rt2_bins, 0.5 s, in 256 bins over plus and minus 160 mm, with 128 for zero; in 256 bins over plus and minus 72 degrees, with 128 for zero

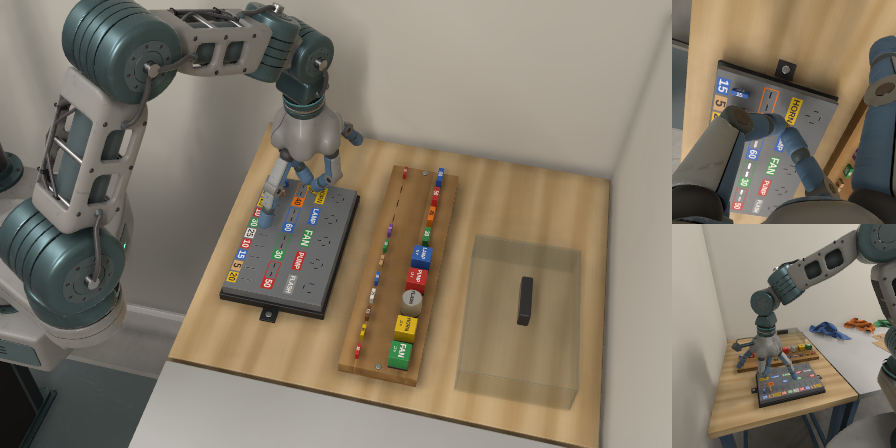R 422 279 874, 4 6 -100, 89 -45 1, 0, tips 0 -11 156, 108 0 151, 0 9 157, -107 0 150. Base. Camera 675 -619 1833, -15 64 -75, 97 24 1

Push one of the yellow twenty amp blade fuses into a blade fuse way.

0 89 109 123 128 128 169 255 128 128 128 128 128 128 128 128 128 128 128 128 128 128 128
